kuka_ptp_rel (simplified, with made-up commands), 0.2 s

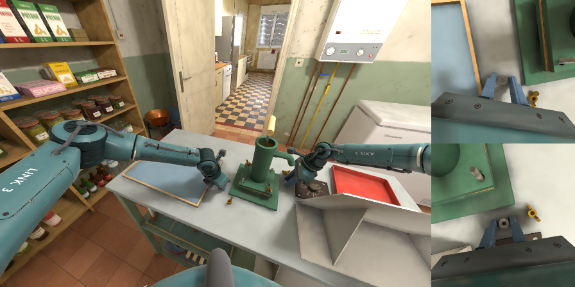R joints 97 50 -131 78 -56 44 122, 532 -309 15, 14 32 -94, 92 -38 1, 28. L joints 89 15 -116 87 78 -46 36, 505 -11 15, 24 -24 -94, -69 -73 1, 28. Torso joints 442. Base. Camera 116 2 525, 80 1 -59, 2 -100 0

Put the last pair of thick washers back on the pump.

R: PTP_REL {A1 0.05, A2 0.03, A3 -0.05, A4 0.08, A5 -0.04, A6 0.00, A7 0.05}
R: GRIP(12.8)
L: PTP_REL {A1 0.01, A2 -0.14, A3 0.02, A4 0.00, A5 -0.09, A6 -0.09, A7 0.19}
L: GRIP(13.3)
